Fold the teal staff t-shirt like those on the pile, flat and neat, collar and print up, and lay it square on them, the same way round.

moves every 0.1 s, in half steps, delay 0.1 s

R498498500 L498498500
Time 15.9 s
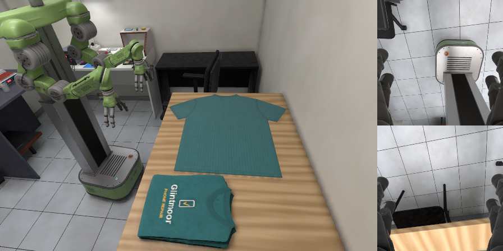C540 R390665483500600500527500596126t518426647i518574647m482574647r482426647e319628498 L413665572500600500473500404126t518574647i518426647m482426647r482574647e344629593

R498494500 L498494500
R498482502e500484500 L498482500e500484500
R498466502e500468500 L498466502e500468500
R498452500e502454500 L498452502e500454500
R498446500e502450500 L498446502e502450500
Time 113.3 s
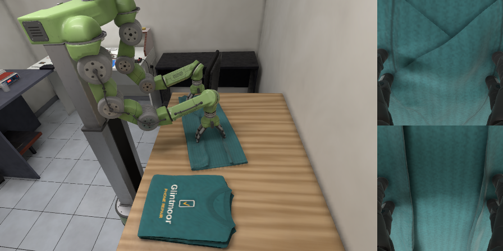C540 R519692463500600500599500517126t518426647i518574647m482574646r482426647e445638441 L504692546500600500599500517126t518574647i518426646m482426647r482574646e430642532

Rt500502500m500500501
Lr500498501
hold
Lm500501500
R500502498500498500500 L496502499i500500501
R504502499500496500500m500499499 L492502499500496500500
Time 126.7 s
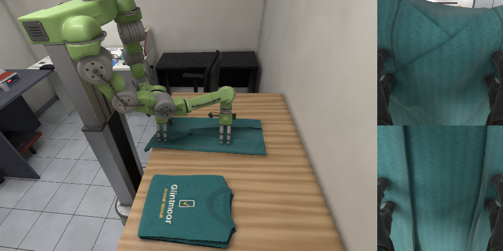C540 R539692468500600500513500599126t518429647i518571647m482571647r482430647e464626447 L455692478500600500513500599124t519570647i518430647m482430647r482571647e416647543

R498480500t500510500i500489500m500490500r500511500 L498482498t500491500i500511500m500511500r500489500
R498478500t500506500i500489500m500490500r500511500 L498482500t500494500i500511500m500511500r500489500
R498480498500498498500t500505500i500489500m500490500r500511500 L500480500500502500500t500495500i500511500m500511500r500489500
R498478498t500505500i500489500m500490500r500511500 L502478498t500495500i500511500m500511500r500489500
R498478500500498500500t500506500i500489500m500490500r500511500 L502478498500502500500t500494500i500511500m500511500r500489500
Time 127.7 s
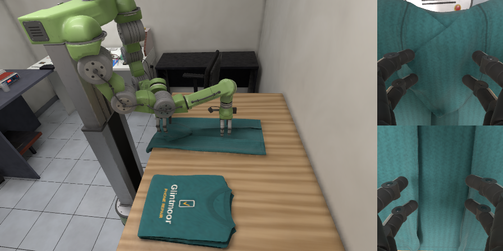C540 R539681467500600500504500600066t518455647i518537647m482539647r482463647e465624446 L457681479499600500521500598066t519545647i518463647m482465647r482536647e417642540

R499478478500474500500t500509500i500495500m500495500r500505500 L536480530500526500500t500491500i500506500m500505500r500495500
R501476470500474500500t500512500i500497500m500495500r500504500 L547478539500528498500t500488500r500497500
R501478464500472502500t500507498i500487497m500488497r500513497 L556478545500528498500t500493498i500513497m500513497r500487497
R504478460500472500500t500519495i500470490m500469490r500530490 L563478548502528498500t500481495i500530490m500529490r500470490
R504478458500472500500t500503500i500501500m500500499r500499500 L571478549502528498500t500498500i500501500m500501500r500499500
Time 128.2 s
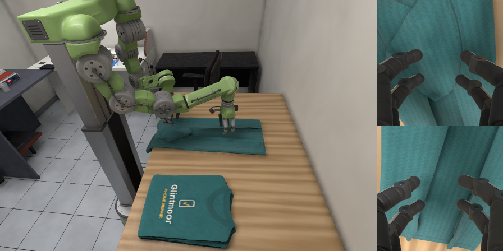C540 R540676460500600500479500598040t518469646i518525646m482526646r482475646e465622443 L469676489499600500545501589040t519531646i518475646m482475646r482525646e416637537

R506478458500472500500i500509502m500508502 L576478546500528498500i500491502m500491502r500509502
R506480458500472500500 L579480542500530498500m500483505
R506480462500472500500m500508502 L578480534502530498500
R507480467498472500500t500499500 L575480524502530498500
R506482475498470500500 L573482511500530498500
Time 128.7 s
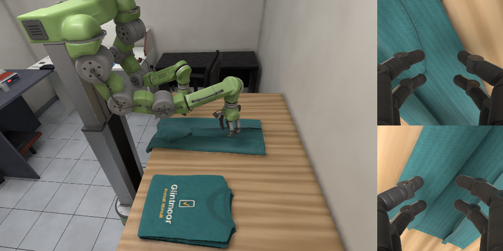C540 R542670449500600501455499589041t518472647i518528646m482528647r482471646e466618439 L490670500499600500567501574042t519529647i518472646m482472647r482528646e425631530

R507484483500468500500 L569484500500530498500
R506484487500468500500 L566484492500532498500
R506484487500468500500 L566484490500532498500
R504486486500468500500 L566484490500532498500
R504486486500468500500 L566484490500532498500
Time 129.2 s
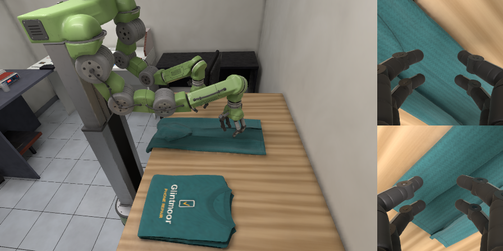C540 R544667445500600501430499572042t518471647i518529646m482529647r482471647e468615437 L509667499499600500586501552042t519529647i518471646m482471647r482529646e441626524

R506484489500470500500 L568484490500530498500
R505486491500470500500 L566486490500530498500
R505488491498472500500 L566488490498528498500
R505490491498472500500 L564490492498528498500
R505488493500472500500 L564488490498528498500
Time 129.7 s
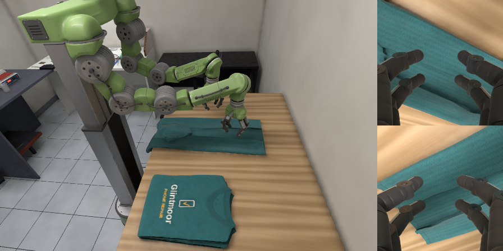C540 R546663442500600500413500550042t518471647i518529646m482529647r482471647e470611436 L527663496499600500597501526042t519529647i518471646m482471647r482529646e458620519

R503490494500474500500 L562490489500526498500
R503490494500476500500 L560490491500524498500
R503492494500476500500 L558492491498524498500
R505492497500478500500 L554492490498522498500
R504494499500480500500 L552492490500520498500
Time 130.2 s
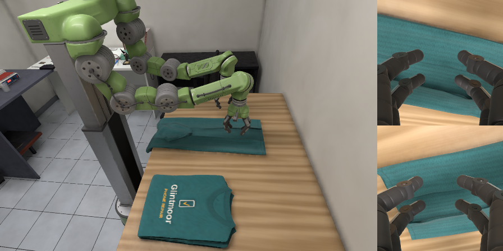C540 R548661440499600500404499528042t518471647i518529646m482529647r482471647e472608436 L544661494499600500600501502042t519529647i518471646m482471647r482529646e473613515

R502492498500480498500 L550494491500518498500
R502494498500482500500 L548494491500518498500
R500496500500486500500 L531496493498514498500
L513496496
hold
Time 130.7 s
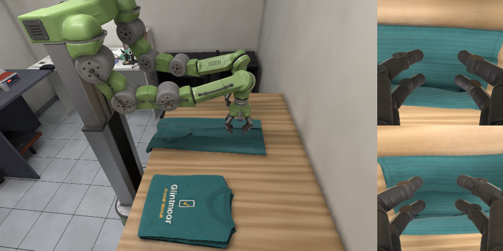C540 R550660440499600500401499513042t518471647i518529646m482529647r482471647e473607436 L556660492499600500599501487042t519529647i518471646m482471647r482529646e482608513

hold
R496498499
hold
B502500500
B508500500
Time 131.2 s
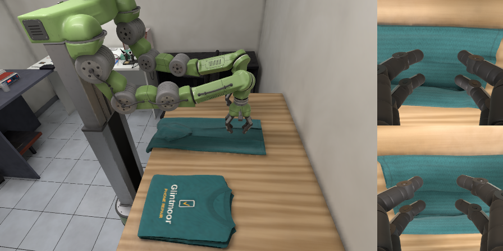C540 R549660440500600500401500513042t518471647i518529646m482529647r482471647e473607436 L556660492500600500599500487042t519529647i518471646m482471647r482529646e482608513

B519500500
B530500500
B536500500
B537500500
L502502500 B532500500
